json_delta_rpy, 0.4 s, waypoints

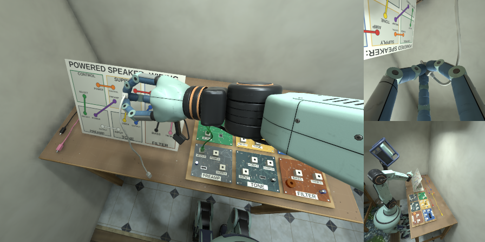R 255 384 331, 19 93 -31, -56 36 75, 4, tips 0 -5 144, 12 5 146, -11 5 146. Base. Camera 50 224 595, 53 11 -84, 20 -98 0

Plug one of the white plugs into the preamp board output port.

{"arm": {"position": {"x": -12.5, "y": -44.5, "z": -56.7}, "rotation": {"roll": -5.0, "pitch": 5.3, "yaw": 3.0}, "thumb": {"thumb_x": 0.0, "thumb_y": 1.3, "thumb_z": -0.3}, "index": {"index_x": -25.0, "index_y": -4.8, "index_z": -14.9}, "middle": {"middle_x": 25.0, "middle_y": -4.9, "middle_z": -15.0}}, "base": {"forward": -0.2, "left": 0.0, "turn_left": 0.0}}
